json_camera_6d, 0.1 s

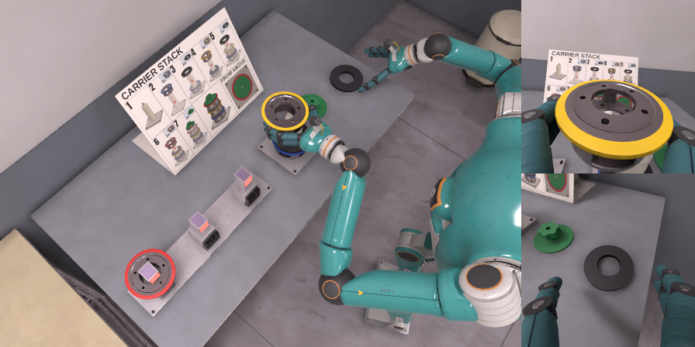R 346 -337 1363, -67 11 73, 26 -89 37, 126, tips 0 -75 146, 12 74 147, -12 74 147. L 57 -151 1093, -71 -54 45, 69 -66 30, 97, tips 0 63 145, 12 -51 146, -12 -52 147. Base. Camera 1130, 0 -46 -89
{"right": {"position": [0.346, -0.337, 1.363], "rotation": [-0.691, -0.443, -0.571, 0.261, -0.890, 0.375], "gripper": 0.126, "thumb": [0.000, -0.075, 0.146], "index": [0.012, 0.074, 0.147], "middle": [-0.012, 0.074, 0.147]}, "left": {"position": [0.057, -0.151, 1.093], "rotation": [-0.137, -0.521, -0.842, 0.692, -0.659, 0.296], "gripper": 0.097, "thumb": [0.000, 0.063, 0.145], "index": [0.012, -0.051, 0.146], "middle": [-0.012, -0.052, 0.147]}, "base": [0.000, 0.000, 0.000]}

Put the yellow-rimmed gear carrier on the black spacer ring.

{"right": {"position": [0.347, -0.337, 1.363], "rotation": [-0.690, -0.444, -0.572, 0.270, -0.891, 0.366], "gripper": 0.126, "thumb": [0.000, -0.075, 0.146], "index": [0.012, 0.074, 0.147], "middle": [-0.012, 0.074, 0.146]}, "left": {"position": [0.083, -0.177, 1.105], "rotation": [-0.134, -0.525, -0.840, 0.716, -0.637, 0.284], "gripper": 0.083, "thumb": [0.000, 0.026, 0.145], "index": [0.012, -0.021, 0.144], "middle": [-0.012, -0.021, 0.144]}, "base": [0.000, 0.000, 0.000]}
